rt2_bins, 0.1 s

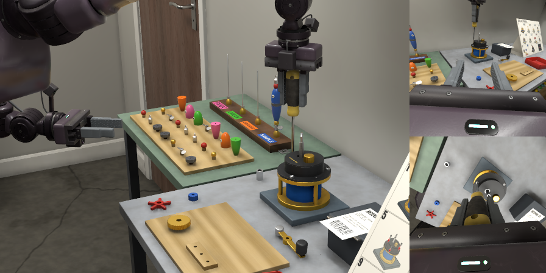R 516 -415 232, 0 0 -100, 23 -97 0, 33. L 297 -77 159, 50 -87 1, -87 -50 0, 49. Base. Camera -629 -1207 693, 69 63 -36, 67 -75 -4

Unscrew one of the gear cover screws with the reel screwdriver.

0 128 128 128 129 128 173 255 128 128 128 128 128 128 140 128 128 128
